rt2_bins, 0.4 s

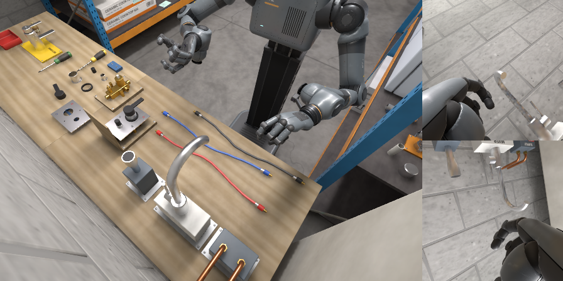R 596 -212 1289, 74 -38 56, 59 77 -25, 33, tips 17 13 110, 27 80 112, 6 44 75, -13 40 67. L 642 190 1175, 72 -27 -65, -57 31 -76, 33, tips 17 -13 110, 27 -80 112, 6 -44 75, -13 -40 67. Base. Camera 1010 239 1721, -45 -28 -85, -55 84 1

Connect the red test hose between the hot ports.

0 128 129 128 128 128 128 168 128 128 128 128 128 128 128 128 128 128 128 128 127 129 128 128 128 128 168 128 128 128 128 128 128 128 128 128 128 128 128 203 131 147
